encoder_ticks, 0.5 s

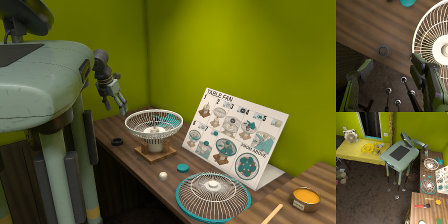R joints -35 101 60 135 78 96 -69, 527 -213 203, 27 -18 -95, -57 -82 0, 76. Torso joints 617. Base. Camera -662 -309 664, 92 -11 -38, -12 -99 -2
1654,3199,2729,3584,2939,3141,1264,76,617,0,0,2048

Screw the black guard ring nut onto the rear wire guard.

1577,3135,2888,3634,3089,3064,1256,76,618,0,0,2048
